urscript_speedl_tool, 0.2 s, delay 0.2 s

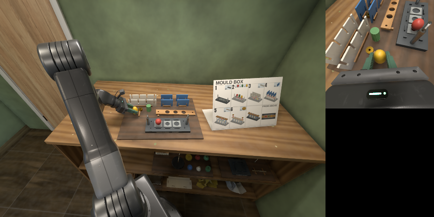R -182 580 629, 70 67 26, 35 0 -94, 34. Base. Head -34 42. Camera 1489, 0 67 74, 100 0 0

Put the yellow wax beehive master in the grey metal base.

speedl(in_tool([0.158, 0.101, 0.089, -0.52, -0.01, 0.47]), a=5)
rq_move(182)
set_base([0.000, 0.000, 0.00])
set_head([0.00, 0.00])
